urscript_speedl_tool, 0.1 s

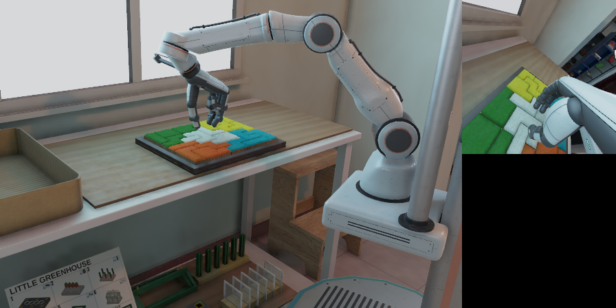R -66 479 1479, 0 100 0, 73 0 68, 41, tips 21 35 176, 33 97 178, 9 97 178, -14 59 82, -32 59 76. Base. Camera 570, 2 37 93, 100 -4 0

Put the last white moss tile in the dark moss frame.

speedl(in_tool([-0.113, -0.065, -0.040, 0.01, 0.01, -0.09]), a=5)
rq_move(141)
set_thumb([0.001, -0.053, 0.000])
set_index([0.000, 0.057, 0.000])
set_middle([0.000, 0.062, 0.000])
set_ring([-0.003, -0.033, 0.027])
set_little([0.006, 0.011, 0.035])
set_base([0.000, 0.000, 0.00])
